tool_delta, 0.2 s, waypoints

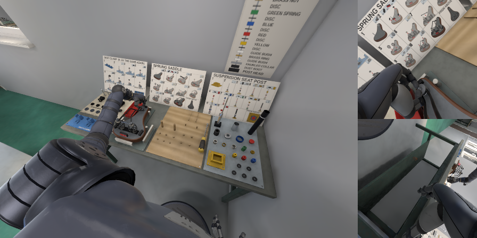R 234 747 -12, 52 30 80, -86 22 47, 96, tips 15 -12 123, 21 106 124, 4 106 125, -13 107 122, -28 104 102. L -263 589 634, 0 100 1, -52 1 -85, 0, tips 19 -36 107, 19 -55 109, 7 -45 63, -10 -43 56, -22 -41 51. Head 32 49. Camera 1450, 0 75 66, 100 0 0

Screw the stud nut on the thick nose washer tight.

R500500500t500500500r500500500 L501499499t500476482i506523480m500500500r500500500l500500500
